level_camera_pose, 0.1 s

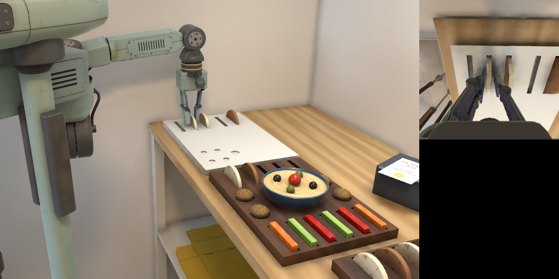R -49 472 1340, 0 100 0, 93 0 37, 20. Base. Camera 517, 1 38 93, 100 -2 0
R488618585500600500593500537020 B500500500

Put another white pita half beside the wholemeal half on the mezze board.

R488618585500600500593500537009
